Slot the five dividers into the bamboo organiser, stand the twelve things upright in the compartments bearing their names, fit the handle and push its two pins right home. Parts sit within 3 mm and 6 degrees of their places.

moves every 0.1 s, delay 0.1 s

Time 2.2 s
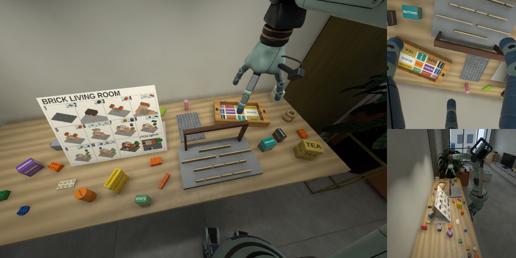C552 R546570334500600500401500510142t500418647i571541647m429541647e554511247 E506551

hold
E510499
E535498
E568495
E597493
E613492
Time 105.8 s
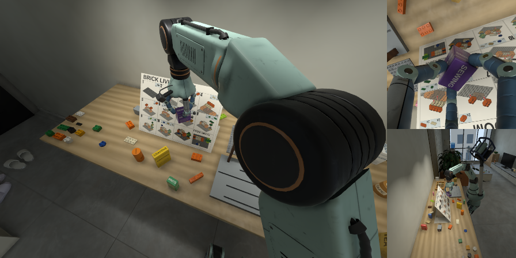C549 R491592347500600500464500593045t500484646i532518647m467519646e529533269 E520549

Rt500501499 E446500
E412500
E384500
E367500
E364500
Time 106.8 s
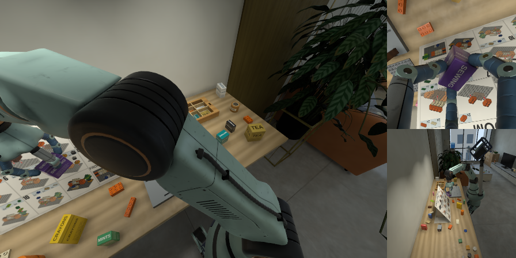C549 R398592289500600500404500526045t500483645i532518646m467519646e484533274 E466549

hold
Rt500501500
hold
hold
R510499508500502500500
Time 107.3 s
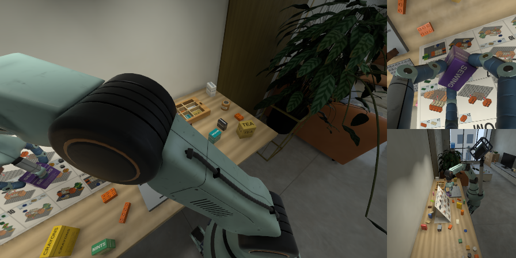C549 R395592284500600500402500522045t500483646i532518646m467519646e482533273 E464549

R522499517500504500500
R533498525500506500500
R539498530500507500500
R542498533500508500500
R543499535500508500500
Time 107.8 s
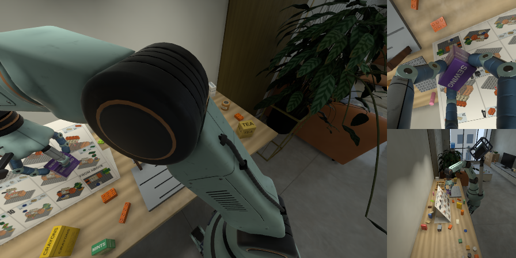C549 R408591294499600500405499530045t500483646i532518646m467519646e494525277 E464549

R542500536500508500500
R540502536500508499500
R539504538500509499500
R538505539500509499500
R536507540501508500500
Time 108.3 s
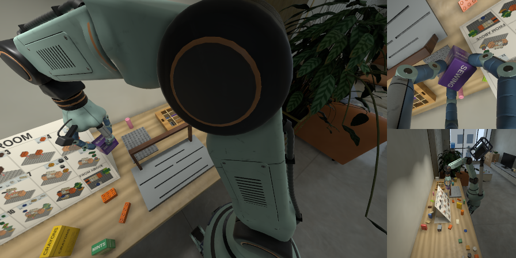C549 R431592315499600499411499545045t500483646i532518646m467519646e510518280 E464549

R534509541501508500500
R533510543500509499500
R531512544500509499500
R527514544501508500500
R526516545501508500500
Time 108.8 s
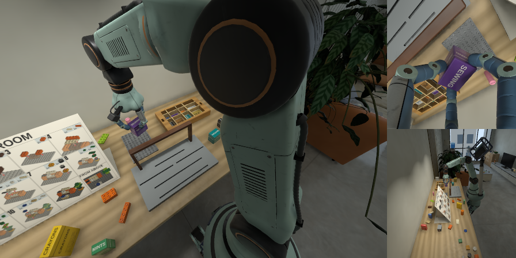C549 R450597338499600499419500559045t500483646i532518646m467519646e517517284 E464549

R525517546501509500500
R522518546501509499500
R520520546501508499500
R518522546501508500500
R517522546501508500500
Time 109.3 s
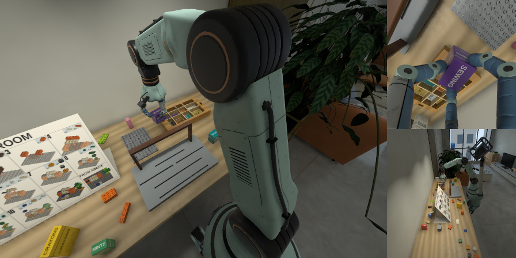C549 R463607363499600500430500571045t500483646i532518646m467519646e515522297 E464549

R517522547501508500500
R516522546501508500500
R515522544500507500500
R511517535501506500500
R507512523501504500500
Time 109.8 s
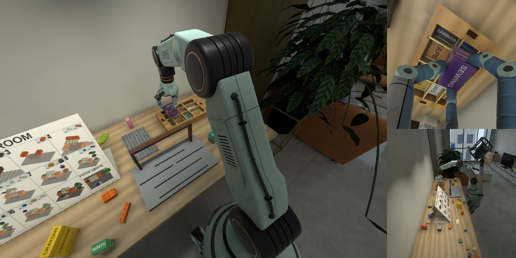C549 R473619388499600499441500581045t500483646i532518646m467519646e512534315 E464549

R504506511
hold
R500499500501500500500
hold
R499501500
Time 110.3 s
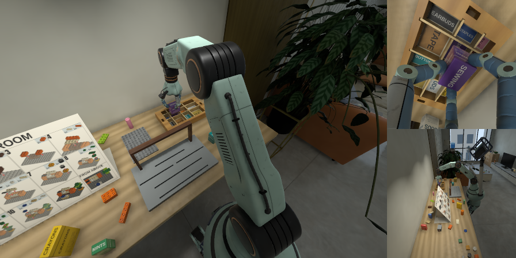C549 R475623395499600500444499583045t500483646i532518646m467519646e512538319 E464549

R499509500
R499518501499500500500
R499521501
R499520501
R500515500
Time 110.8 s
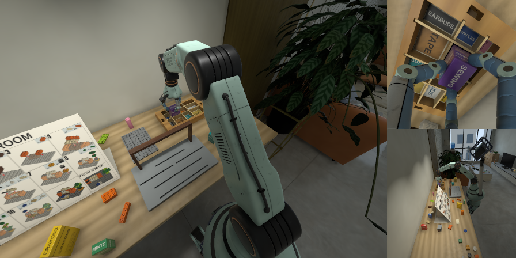C549 R474629395499600499444500583045t500483646i532518646m467519646e511540321 E464549

R500510499i490498498m510498498
R500505499t500501500i496499500m504499500
Rt500499500i501501500m499501500
Rt500496500i502502500m497502500
Rt500494500i504503500m496503500
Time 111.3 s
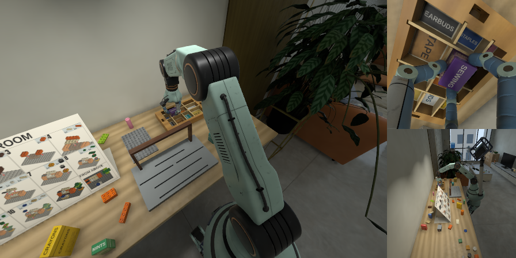C549 R474634395499600500444500583047t500483646i533518647m466520646e511541322 E464549

Rt500476501i513508500m487508500
Rt500477501i511506500m489506501
Ri505503499m495503500
Ri497498500m503498500
Rt500498500i494497500m507496500
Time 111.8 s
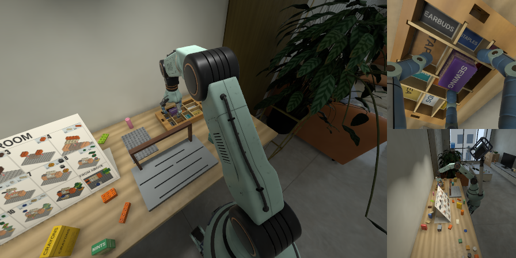C549 R474634395499600499444500583081t500458647i544525647m454526647e511541322 E464549

Rm506496500
hold
hold
hold
R500489500
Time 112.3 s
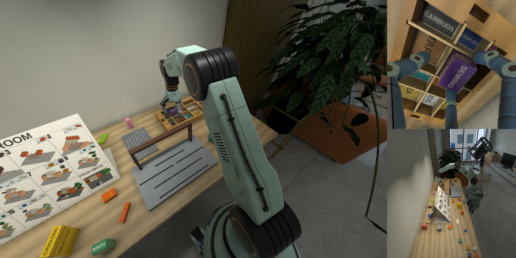C549 R474634395499600499444500583072t500456647i538522647m461522647e511541322 E464549

R501479501
R506478502500501500500
R513483504500503500500t500501500i499499500m501500500
R525491508500505500500
R536499512499507500500
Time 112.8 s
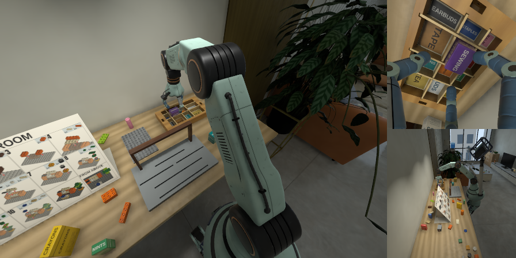C549 R478625396499600500447499585072t500457647i538522647m462522647e513539320 E464549

R543503514500509500500
R546504515500509499500
R547504515500509499500
R547504516500509499500
R547504516500510499500
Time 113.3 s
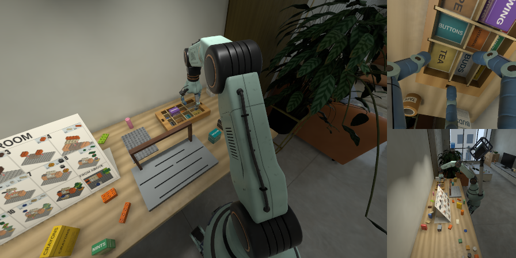C549 R503626404499600499461500592071t500457647i537521647m462522647e522538323 E464549

R547504516500510500500
R546503515501509500500
R546503515501509499500
R547503515500509499500
R547504516500509499500
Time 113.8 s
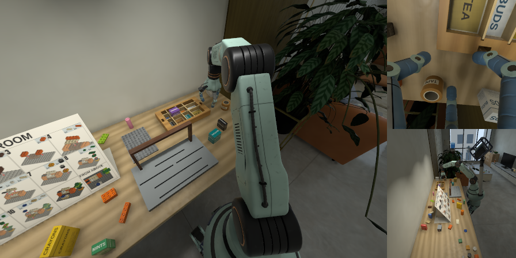C549 R529628413499600500479500598071t500457647i537521647m462522647e533541329 E464549

R545504516500509499500
R541503514500508499500
R532502510501507499500
R522502507501505500500
R511501504
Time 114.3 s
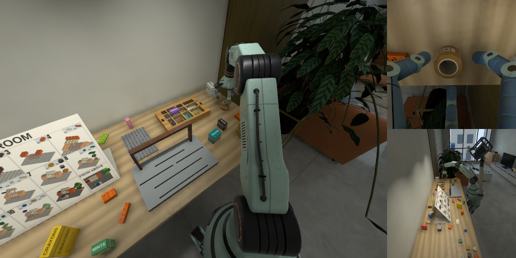C549 R550630420500600500494500600071t500457647i537521647m462522647e543549335 E464549

hold
R500500500
hold
R500501500
R500508499
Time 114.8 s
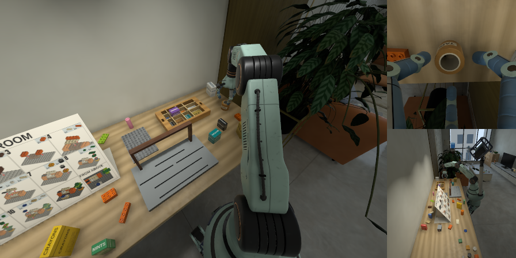C549 R552630421500600500494500600071t500457647i537521647m462522647e545550336 E464549

R501515497
R501517498
R500516499
R500510500
hold
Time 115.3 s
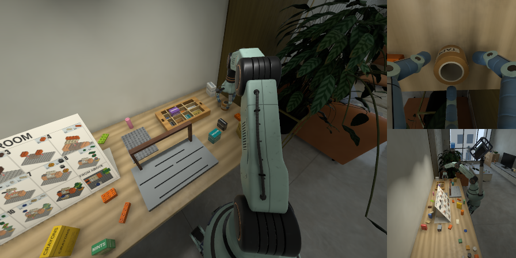C549 R552638420500600500494500600071t500457647i537521647m462522647e545551337 E464549

hold
Rt500505500i496498500m504497500
hold
Rt500505500i495497500m504497500
Rt500506500i495497500m504498500
Rt500506500i495497500m505498500
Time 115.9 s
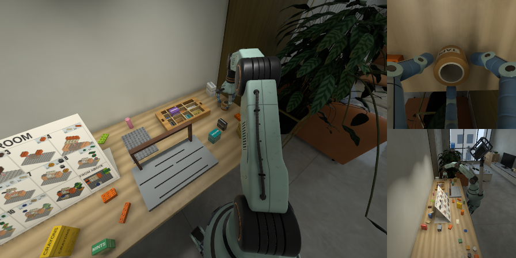C549 R553638420500600500494500600062t500462647i534519647m465520647e545551337 E464549

Rt500506500i495497500m505498500
Rt500506500i495497500m504498500
Rt500501500i499500500m504497500
Rt500503499i496498499m503498499
Rt500506497i492495497m507496497
Rt500510496i488492495m511494496
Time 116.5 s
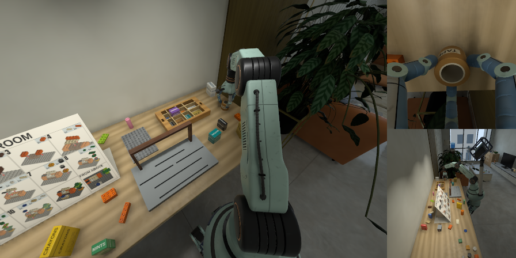C549 R553638420500600500494500600051t500468647i529517647m470517647e545551337 E464549

Rt500510497
hold
Rm511493497
hold
hold
R499488500
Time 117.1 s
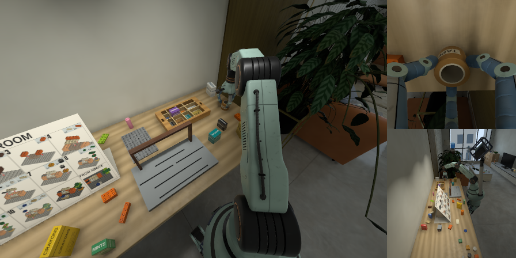C549 R553638420500600500494500600049t500469646i528516646m471517646e545551337 E464549

R497475498
R488467493500497500500
R477466488500494500500
R466469483500492500500
R459475480499491500500
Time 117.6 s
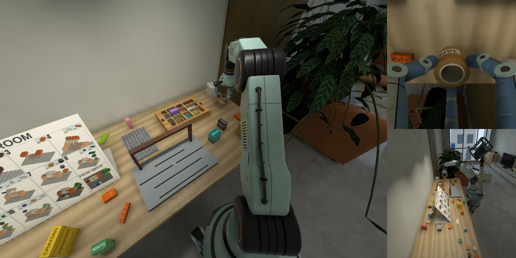C549 R545623416500600501489499599049t500469646i528516646m471517646e542544332 E464549

R456480479499490500500
R455484478500490500500
R454487477500490500500
R454490477499490500500
R452494477499489501500
